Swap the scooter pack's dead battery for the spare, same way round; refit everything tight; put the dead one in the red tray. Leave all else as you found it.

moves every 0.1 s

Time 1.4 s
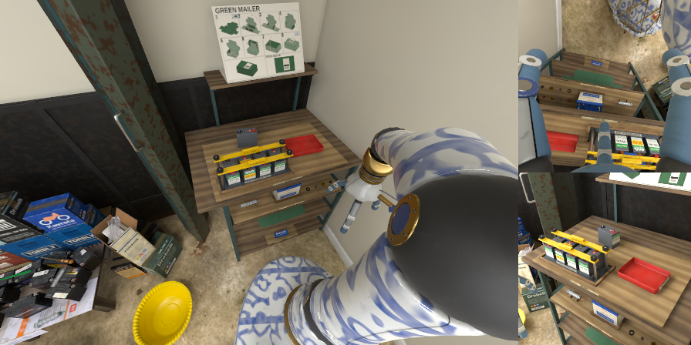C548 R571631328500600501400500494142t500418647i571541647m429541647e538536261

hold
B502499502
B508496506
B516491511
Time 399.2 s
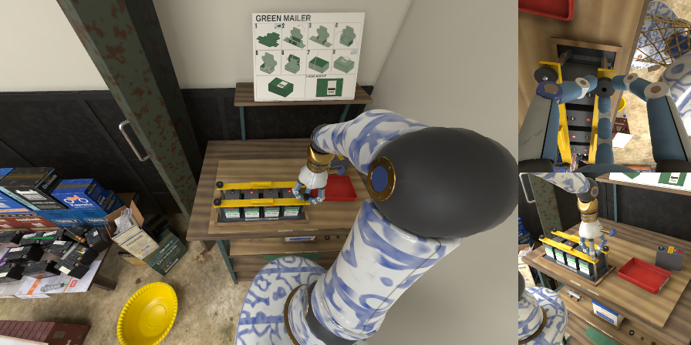C548 R542641346500600500467500406021t500481646i516509645m484509646e540537276

hold
R499501500
R500500499
R501500499
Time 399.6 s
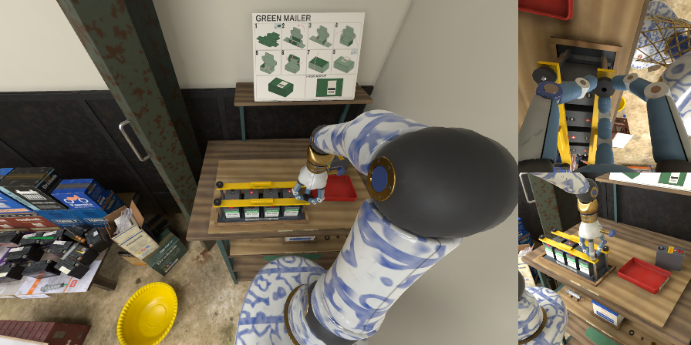C548 R542642346500600500467500406021t500481646i516509645m484509646e540537276

R501501500
R500502501
R500504501
R500505500500504500500
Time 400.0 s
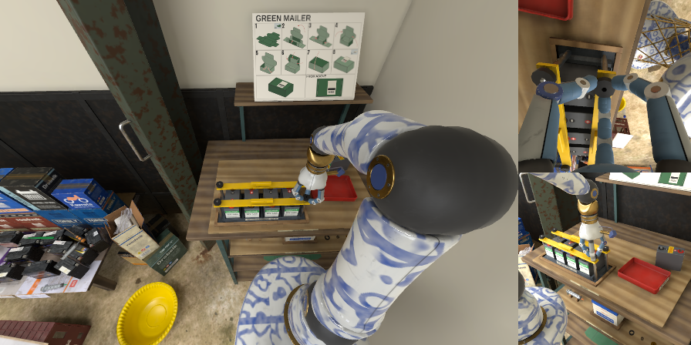C548 R542643346500600500466500406021t500481646i516509645m484509646e540537277

R500504500500524500500
R500501500500546499500
R501500500500558499500
R501500500500560500500
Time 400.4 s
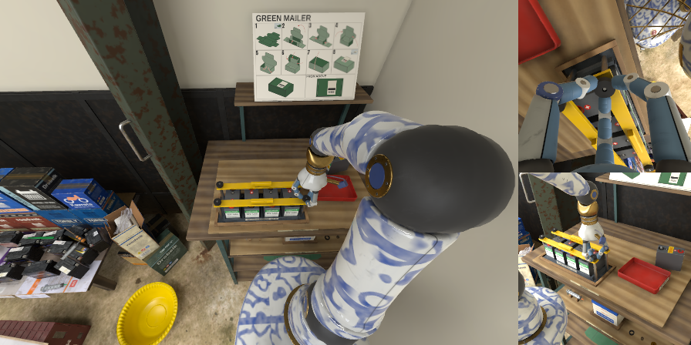C548 R542644346500600500416500446021t500481646i516509645m484509646e540537277

R501500500500560500500
R501500500500560500500
R500500500500560499500
R500500500500560499500
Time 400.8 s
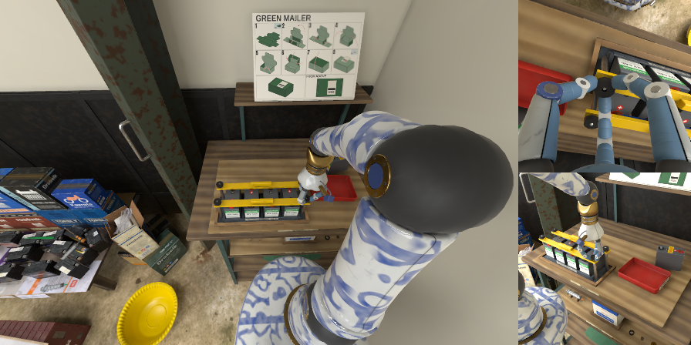C548 R542644346500600500404500529021t500481646i516509645m484509646e539537277

R500500500500560500500
R500500500500560500500
R500500500500560500500
R500500500500560500500
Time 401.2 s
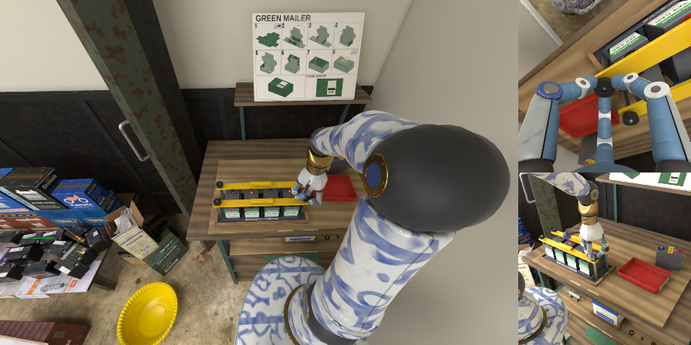C548 R542644346500600500460500592021t500481646i516509645m484509646e539537277

R500500500500560500500
R500500500500560500500
R500500500500560499500m514489492
R500500500500560499500
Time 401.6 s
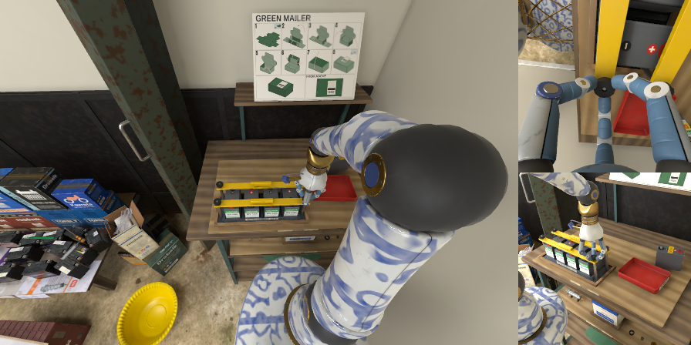C548 R542644346500600500544500590021t500481646i516509645m484509646e539537278

R500500500500560500500
R500500500501560500500
R500500500500560499500
R500500500500560499500
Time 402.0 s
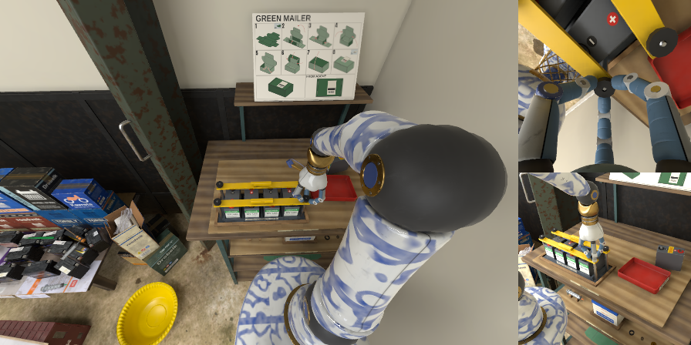C548 R542644346500600500594500534021t500481646i516509645m484509646e539537278

R500500501500560499500
R500500501500560499500
R500500501500561500500
R500500501500560499500
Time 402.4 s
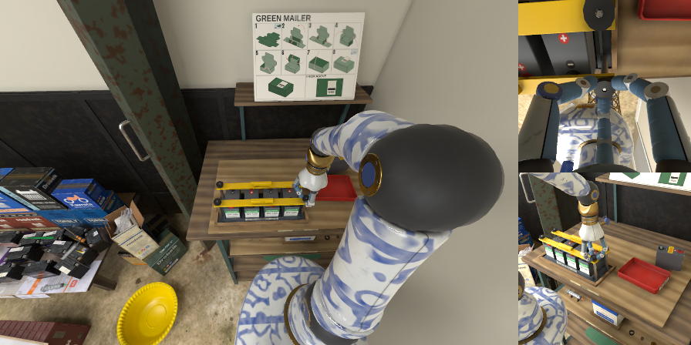C548 R542644346500600500587500450021t500481646i516509645m483509646e538537278

R500500501500560499500
R500500501500557499500
R501500501501539499500
R501500501500520500500
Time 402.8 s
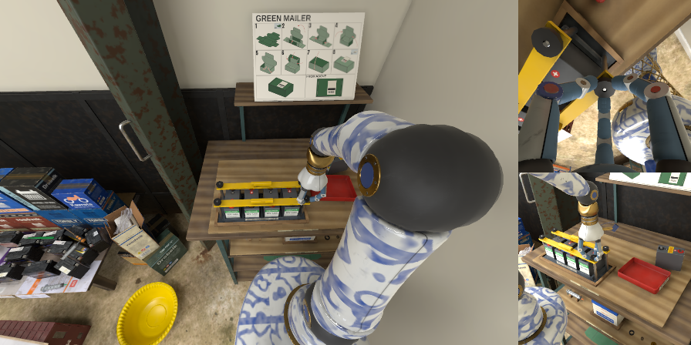C548 R542644346500600500529500404021t500482646i516509645m483509646e538537278

R501500501500510500500
R501500501500508500500
R501500501500508500500
R501500501500508500500
